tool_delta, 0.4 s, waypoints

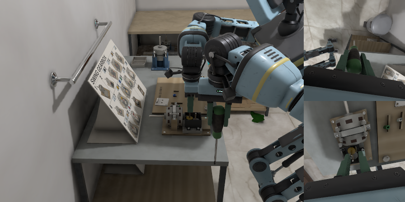R 125 625 1003, 0 100 0, 7 0 100, 23. L 166 484 701, 1 100 0, -98 1 21, 31. Base. Camera 721, -2 51 86, 100 3 0

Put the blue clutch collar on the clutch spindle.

R537647510500500500500 L500500500500500500469 B500500500
